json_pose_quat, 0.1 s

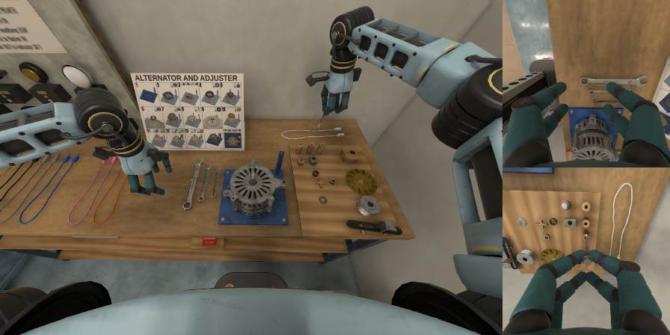R 617 -265 219, 1 -17 -98, 100 2 0, 1, tips 19 -7 131, 19 11 131, -19 6 130, -19 -6 130. L 379 259 164, 0 0 -100, 100 0 0, 55, tips 19 35 132, 19 -36 131, -19 -35 131, -19 35 131. Base. Head 0 54. Camera 127 1 577, 58 0 -82, 0 -100 0
{"right": {"position": [0.617, -0.265, 0.219], "rotation": [0.063, 0.697, 0.711, -0.060], "gripper": 0.001, "thumb": [0.019, -0.007, 0.131], "index": [0.019, 0.011, 0.131], "middle": [-0.019, 0.006, 0.130], "ring": [-0.019, -0.006, 0.130]}, "left": {"position": [0.379, 0.259, 0.164], "rotation": [0.002, 0.708, 0.706, 0.002], "gripper": 0.055, "thumb": [0.019, 0.035, 0.132], "index": [0.019, -0.036, 0.131], "middle": [-0.019, -0.035, 0.131], "ring": [-0.019, 0.035, 0.131]}, "base": [0.000, 0.000, 0.000], "head": [0.001, 0.950]}

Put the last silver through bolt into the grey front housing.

{"right": {"position": [0.607, -0.253, 0.267], "rotation": [0.064, 0.685, 0.723, -0.060], "thumb": [0.019, -0.002, 0.129], "index": [0.019, 0.003, 0.128], "middle": [-0.019, 0.000, 0.127], "ring": [-0.019, 0.001, 0.128]}, "left": {"thumb": [0.019, 0.036, 0.131], "index": [0.019, -0.035, 0.131], "ring": [-0.019, 0.034, 0.131]}, "head": [0.000, 0.950]}
